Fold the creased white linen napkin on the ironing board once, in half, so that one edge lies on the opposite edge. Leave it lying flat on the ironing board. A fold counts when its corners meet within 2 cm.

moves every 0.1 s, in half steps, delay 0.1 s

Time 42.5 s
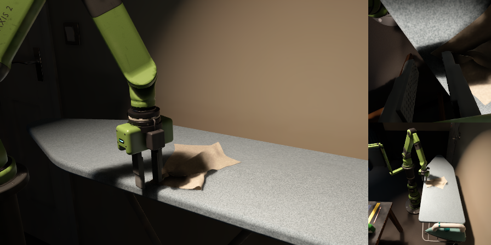C518 R481595430500600500577500564032

R510444501500528500509
R547434521500542500500
R575446537498548501505
R596464548498552501500
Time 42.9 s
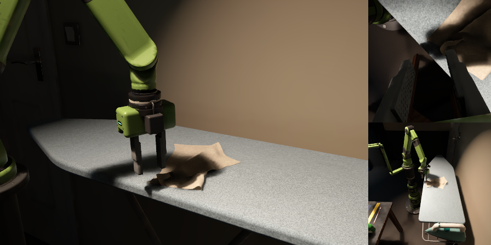C518 R485585430500600500588499547044

R601480549500552500505
R605492552502552499500
R603498553502552499505
R604504555500552500500
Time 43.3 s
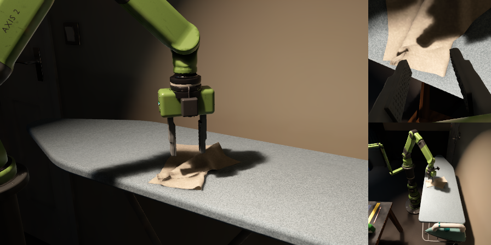C518 R505581439500600500599500513054

R600506552500550500503
R586508544502542499500
R566506533501532497500
R539504519501518497500
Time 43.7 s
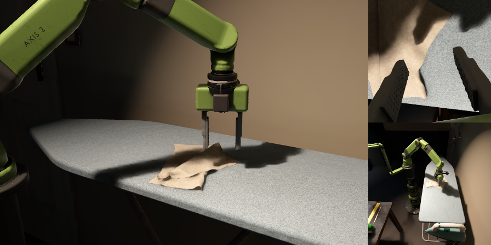C518 R523582449499600500598501481060

hold
hold
hold
R509512511500498500492
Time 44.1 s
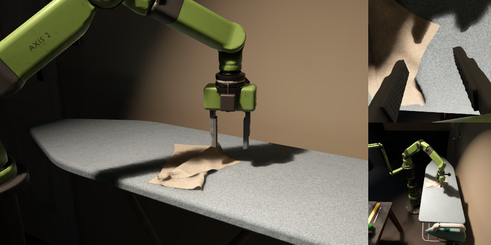C518 R526583450500600500597500476060

R516526523500494500484
R519540528501492502500
R517544525500492500477
R513546518500492500500
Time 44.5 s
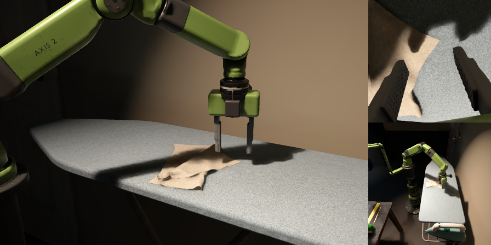C518 R529588454499600500598501479060

R509542511500494500500
R505532504
R501522502500498500477
R496514500
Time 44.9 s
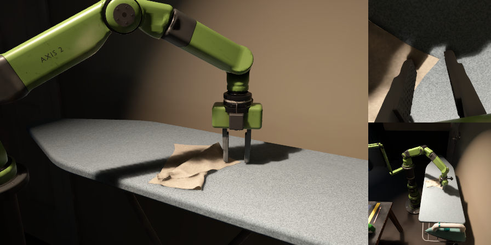C518 R531595456499600500598501483038

R491508501500500500491
R487506501
R488506503500500500490
R488506503
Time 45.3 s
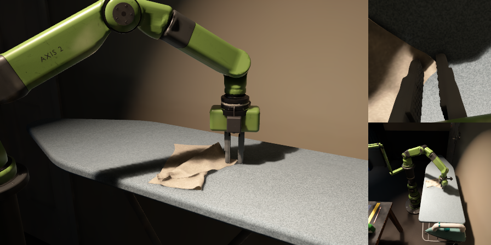C518 R529597457499600500599501483015

R489506502500500500495
R487508501500500500495
R488506500
R491506501
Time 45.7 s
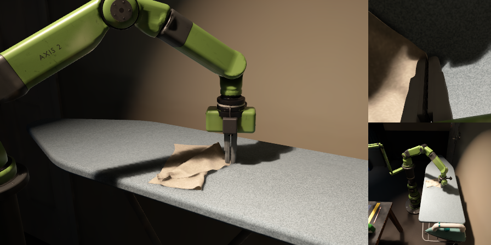C518 R527598457500600500599500483002

R494504501
R491492501
R488478503
R483460503
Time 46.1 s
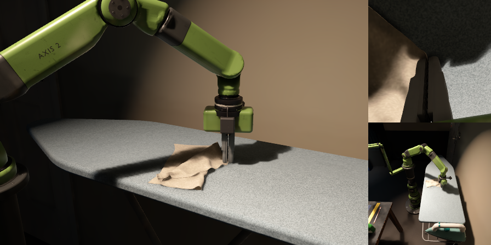C518 R526597457499600500599501483002

R479456503
R482468501
R491488501
R498498501
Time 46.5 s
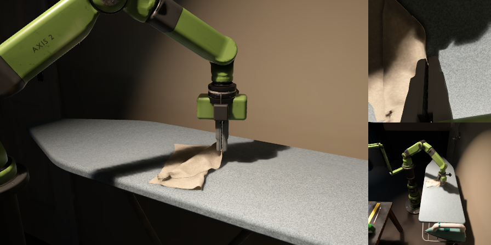C518 R522590458499600500599501483002

hold
hold
hold
R481482516500522500500
R462466534500546500500
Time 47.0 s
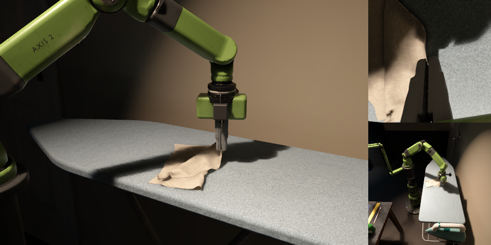C518 R522590458499600500599501483002

R442464551500564500500
R431478559500570500500
R425498565500574500500
R426516564500574500500
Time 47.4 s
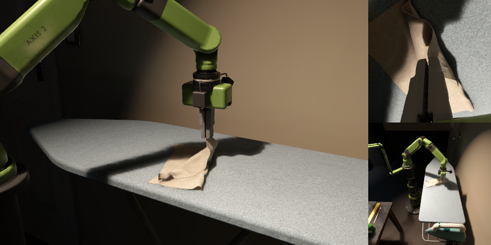C518 R512584467500600500586500448002

R430536562500574500500
R436546556500572500500
R450546541500560500500
R469538525500542500500
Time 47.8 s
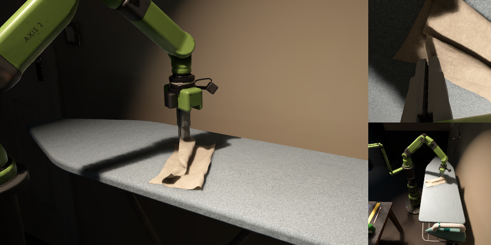C518 R499590479500600500551500414002

R486528515501522502500
R493520509501508502520
R499506505
R499498505500500500530
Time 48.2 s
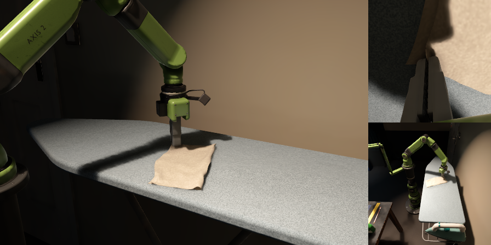C518 R494596483500600500533500406002

R498494508
R495496512
R491498524
R487500538
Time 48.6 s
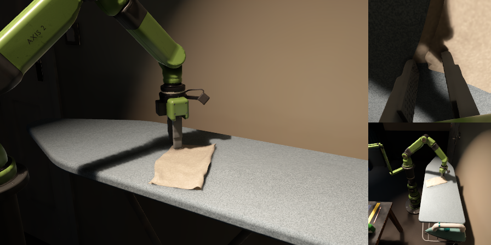C518 R494595485500600500533500405032

R484500544
R483494542500498500508
R488466523500488500500
R493434500500476500518
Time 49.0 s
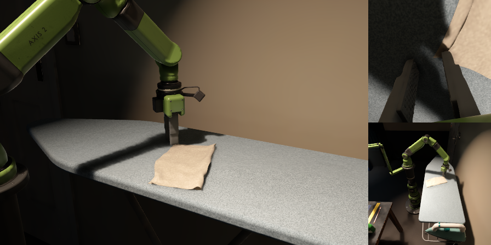C518 R491595491500600500533500406032

R497412460502464499500
R499412427500458500518
R501422400500454500500
R502438390498454501514
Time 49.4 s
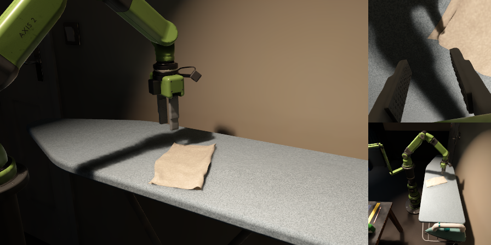C518 R490582489500600500549500413052

R502450381500454500500
R502458378500454500514
R505464374498454501500
R505468374498454501515
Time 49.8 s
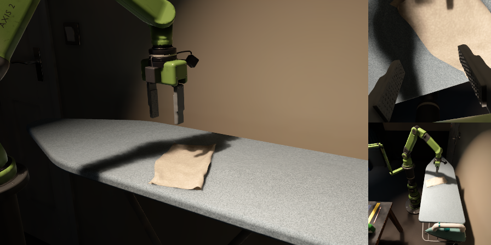C518 R490569464500600501577500436078

R504470372498454501500
R505474374498454501511
R506480388497460499500
R504486405497466499500
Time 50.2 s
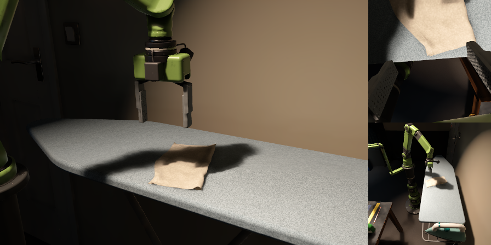C518 R491563439500600501593501462100

R503490442500480500500
R502496476498492501500
R501500497
hold
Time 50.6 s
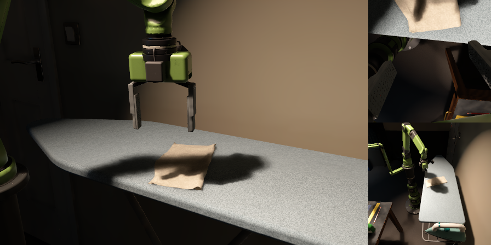C518 R491561426500600501597500478100

R500502500500500500500
R500500500
hold
R501506518500506500487
R505516548500518500500
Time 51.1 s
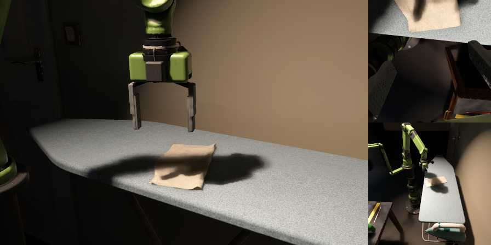C518 R491561426500600500597500478100

R508528581500532500469
R510538603500542500500
R510544612500546500473
R508548616500548500500
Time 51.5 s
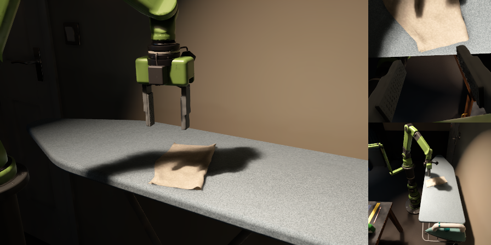C518 R492565437500600500593500463069

R510554615502550499469
R509560613502550499500
R510570608502550499471
R509580597502548499500
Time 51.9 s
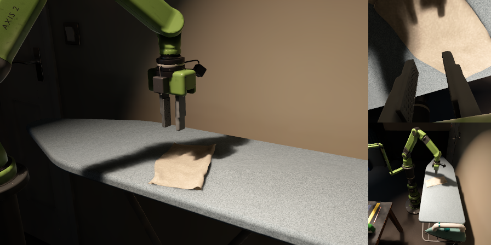C518 R494576463500600499573500432030

R508584577502544499477
R505578548502536499500
R503560524502524499500
R501542509
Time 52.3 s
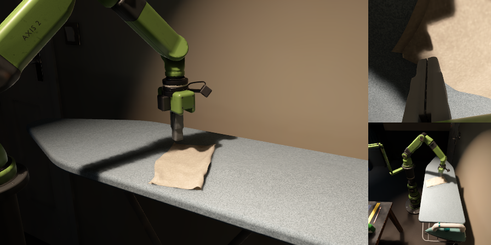C518 R496590477500600499552499415000

R503520505
R503508510
R503500512
R501498509
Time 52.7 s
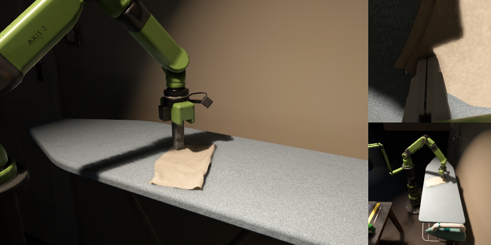C518 R496597480500600500546500411000

R499486503
R500468500
R504446495500494500513
R510428485500482500500
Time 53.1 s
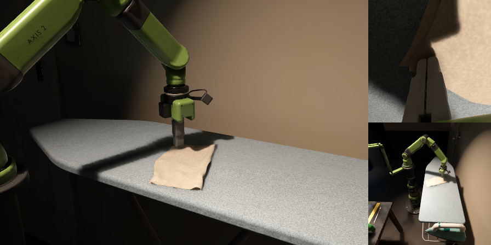C518 R496596481500600500546500411000

R510416466500470500531
R508410439500460500500
R500416414500454500526
R494430395498452501500
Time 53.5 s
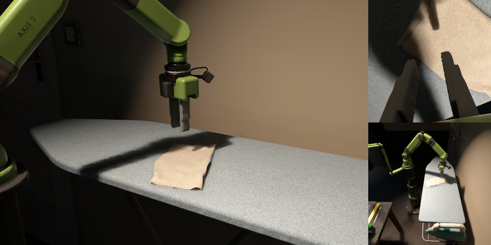C518 R498579475500600500561500421031

R489444386498452501530
R486456383498454501500
R482464383500454500529
R479470378498452501500
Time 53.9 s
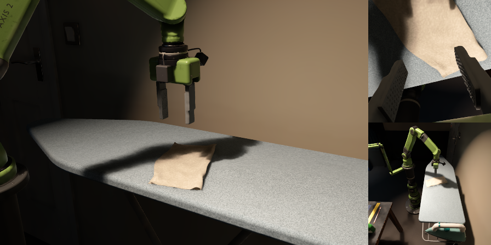C518 R496568456500600500581500441064

R479476385498456501524
R482482399498462501500
R487490426498472501500
R494496462
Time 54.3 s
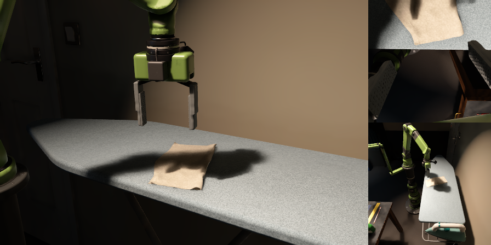C518 R492562433500600501595500468100

R498500489
hold
hold
R500500500500498500500
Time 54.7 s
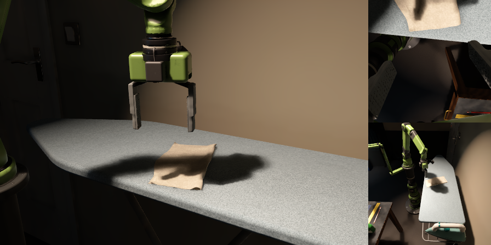C518 R491561426500600500597500477100

R500502504500500500489
R503510528500510500500
R505518555500522500473
R508528581500532500500
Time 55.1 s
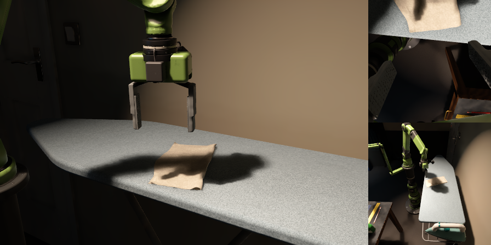C518 R491561428500600500597500476100

R510534592500538500466
R510538599500540500500
R510540599502540499478
R510544599502542499500
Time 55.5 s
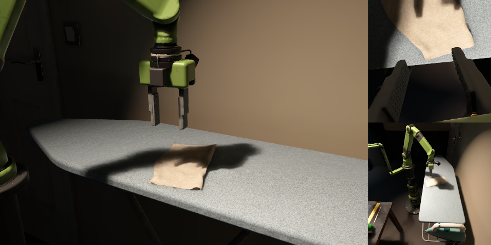C518 R493568445499600499588500453057

R510548596502542499475
R508554593500540500500
R509560590502540499475
R508570584502542499500
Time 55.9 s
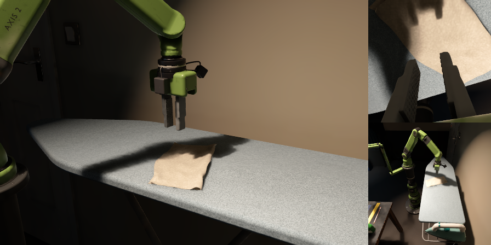C518 R495577464500600499572500431024

R507576570502540499483
R505574548500534500500
R504562526502526499500
R503542510502514499500
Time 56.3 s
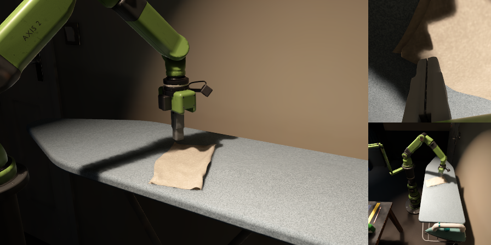C518 R496590477500600499553500415000

R501526502
R499510503
R497504506
R497502511
